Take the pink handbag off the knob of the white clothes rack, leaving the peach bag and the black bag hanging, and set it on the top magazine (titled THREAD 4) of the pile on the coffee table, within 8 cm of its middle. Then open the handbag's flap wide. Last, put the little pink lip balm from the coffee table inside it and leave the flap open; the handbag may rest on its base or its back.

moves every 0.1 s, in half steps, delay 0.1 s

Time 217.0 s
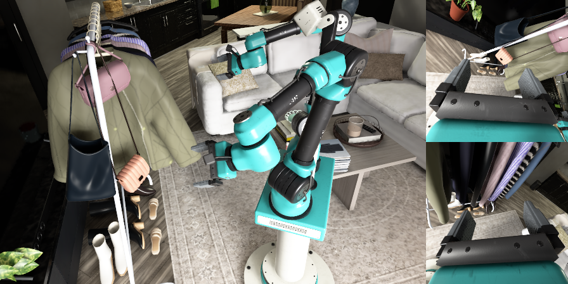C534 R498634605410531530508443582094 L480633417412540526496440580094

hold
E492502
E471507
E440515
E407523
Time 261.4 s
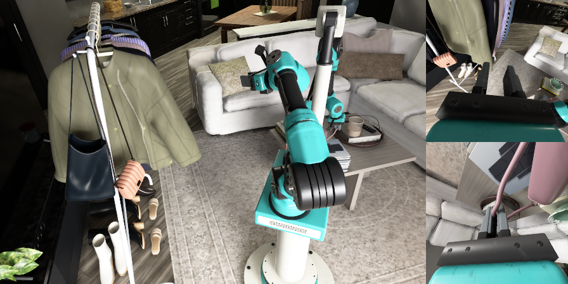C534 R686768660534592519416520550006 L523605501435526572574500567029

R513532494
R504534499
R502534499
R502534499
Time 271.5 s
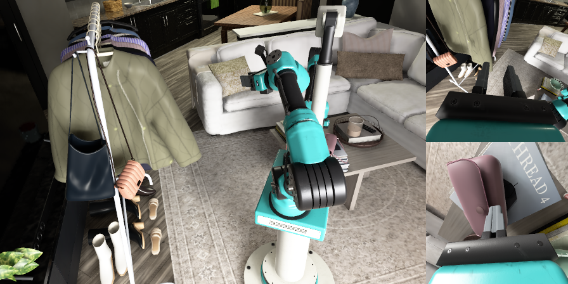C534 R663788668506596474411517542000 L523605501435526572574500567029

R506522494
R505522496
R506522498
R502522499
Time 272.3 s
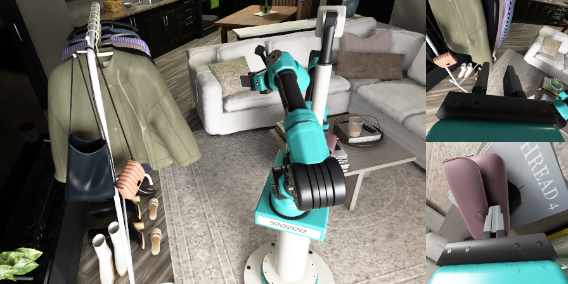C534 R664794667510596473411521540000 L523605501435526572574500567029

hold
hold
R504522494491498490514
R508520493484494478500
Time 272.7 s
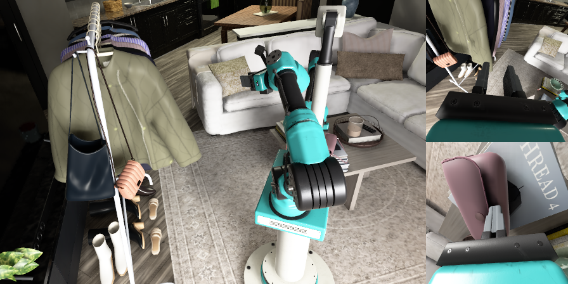C534 R664794667511596473411521540000 L523605501435526572574500567029

R508518493484494472500
R506518494485494473500
R503520495489496485500
R503522495494498496500
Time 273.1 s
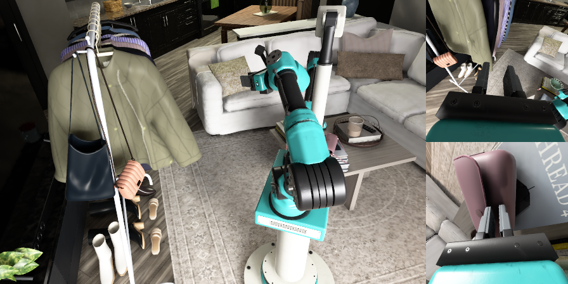C534 R666793667530589465416542533012 L523605501435526572574500567029

hold
hold
R512518492501502510540
R521514487506504519540
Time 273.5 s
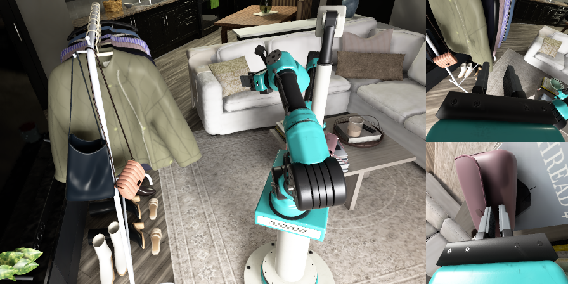C534 R666793667531589465416542533012 L523605501435526572574500567029

R525512485508504523540
R521502487507504521540
R516492492508504516540
R516490492506504513538
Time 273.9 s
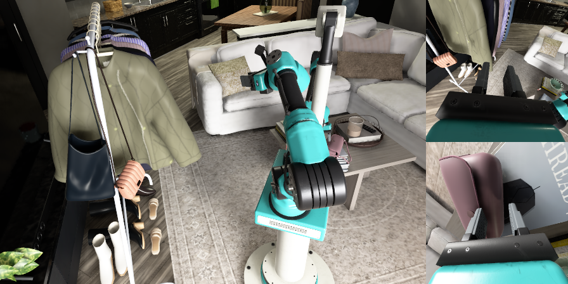C534 R670794664516594470411527538049 L523605501435526572574500567029

R516492492506502511500
R514492491505502509500
R510488491506504511500
R504486492508504516500
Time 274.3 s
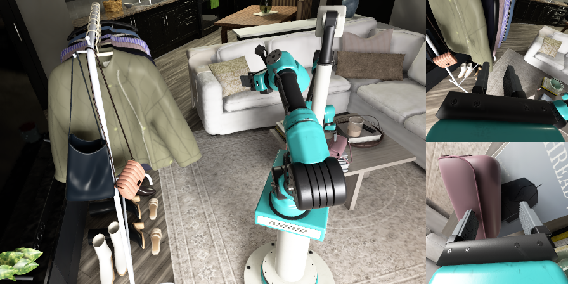C534 R673792662507596474410518541082 L523605501435526572574500567029

R501486497508504518500
R498490501508504516500
R498496501504502511500
hold
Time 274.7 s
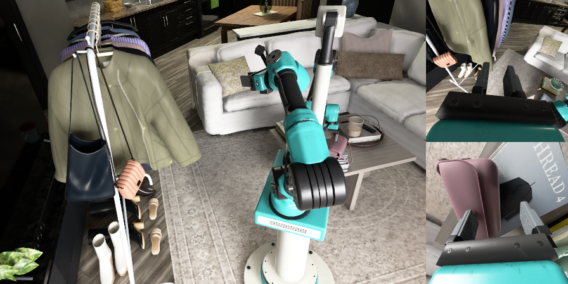C534 R674790662495598480410504544082 L523605501435526572574500567029

R500500500
hold
R504498499500500500460
R522492489500504500460
R543486477500506500460
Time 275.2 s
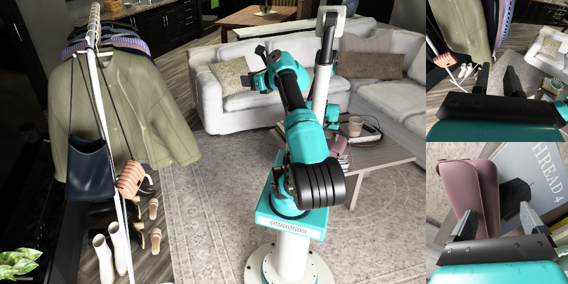C534 R674790662494598480410503544081 L523605501435526572574500567029

R563482467500508500460
R575482460500510500460
R584490455500506500460
R582506454500502500460
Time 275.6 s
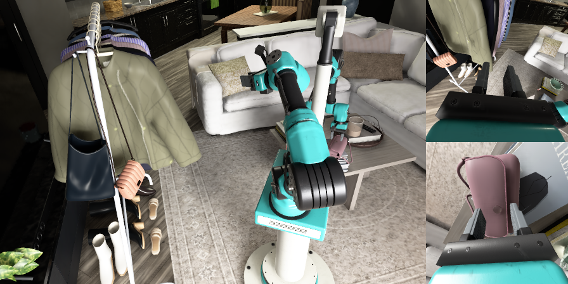C534 R686786655492598480413503550045 L523605501435526572574500567029

R561528463500500500464
R539544477
R513552494499500498500
R494550502
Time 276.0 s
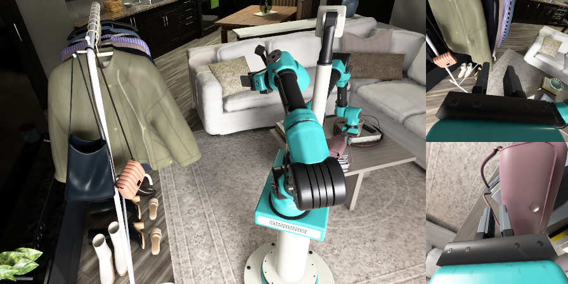C534 R700791648492598480413503550009 L523605501435526572574500567029

R479534513
R470514518
R463504523
R463500521
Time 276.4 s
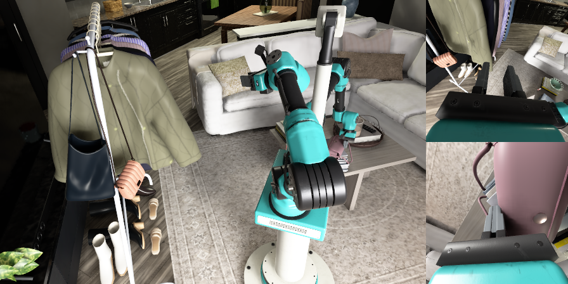C534 R696798650493598480414504550000 L523605501435526572574500567029

R466500520
R473496515
R489478506
R502456499
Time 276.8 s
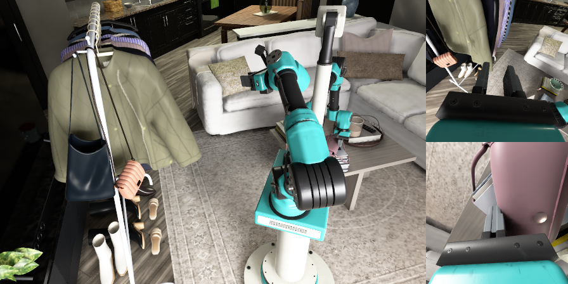C534 R689798654493598480414504550000 L523605501435526572574500567029

R495442504
R473442515497498497500
R447464532495498491500
R428492543494498489500
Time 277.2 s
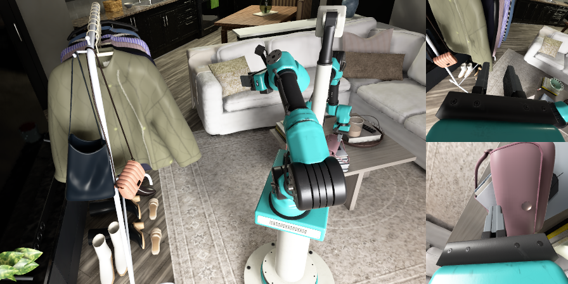C534 R687787655494598480413505550000 L523605501435526572574500567029

R424506544494498489500
R433506539495498491500
R451506529496498493500
R465504520496498495500
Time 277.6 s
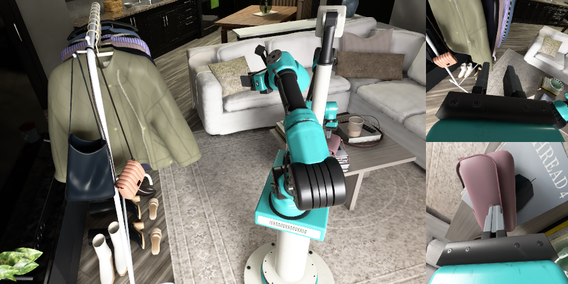C534 R672787664502597475413514548000 L523605501435526572574500567029

R480502511
hold
hold
R504512494499498496500
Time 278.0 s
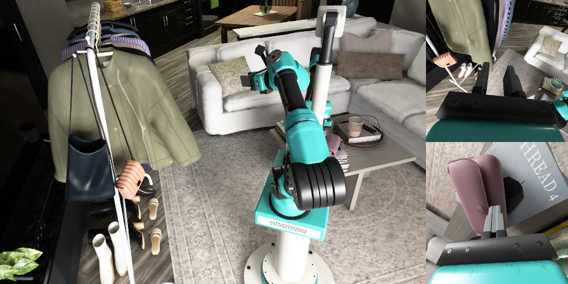C534 R667787667504596473413517547000 L523605501435526572574500567029

R509522489496496495500
R509526489
R506522492499498498500
R505520496
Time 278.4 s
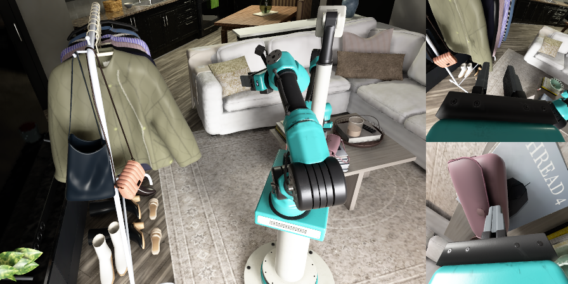C534 R668791665507596472413520545000 L523605501435526572574500567029

R504520499
R502520499
R501524497
R503526497
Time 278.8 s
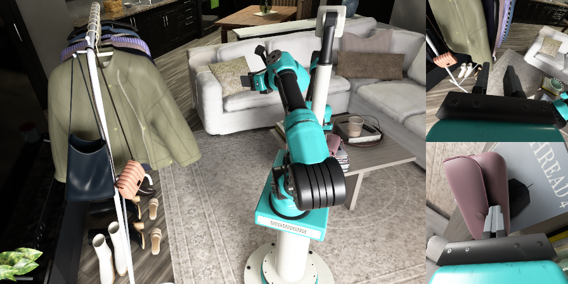C534 R669794665508596472413520544000 L523605501435526572574500567029

hold
hold
R508522493491500490514
R510520492485498480500
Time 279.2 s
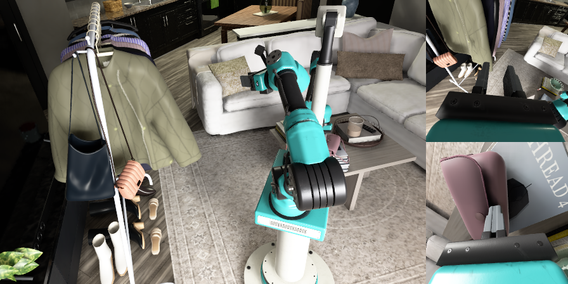C534 R669794665508596473413520544000 L523605501435526572574500567029

R510518492484496476500
R508518493485494480500
R506520494492496490500
R506522492498500501500
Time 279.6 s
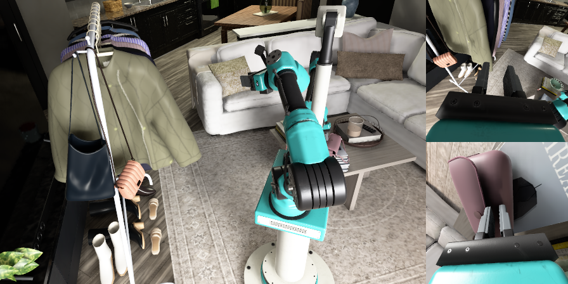C534 R670793665523591465416537539013 L523605501435526572574500567029

hold
hold
hold
R508514491499502504509
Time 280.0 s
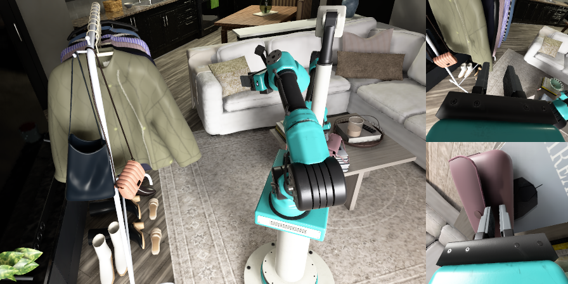C534 R670793665523591466416536539013 L523605501435526572574500567029

R511506488501502508500
R508502487501502510500
R508498485504504511500
R514494485506504511500
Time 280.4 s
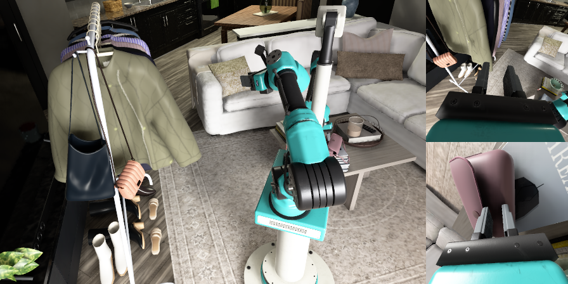C534 R672793664519593468414531541022 L523605501435526572574500567029

R523490486506502511500
R527490487506502511500
R527494487506502511500
R516496491503502508500
